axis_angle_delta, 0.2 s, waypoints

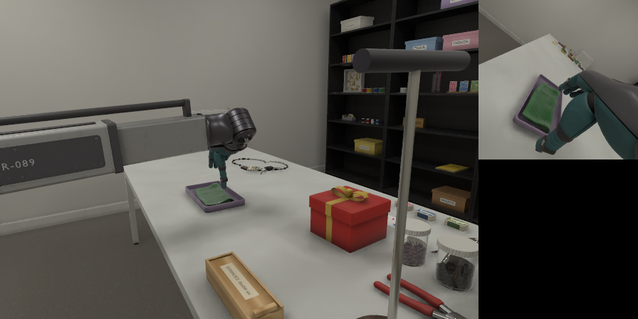R 652 -308 125, 22 17 -96, 74 62 28, 93, tips 15 -10 122, 21 103 119, 4 104 123, -12 106 120, -28 101 98. Camera -167 -665 379, 92 32 -23, 32 -95 -4

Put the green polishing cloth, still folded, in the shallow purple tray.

done
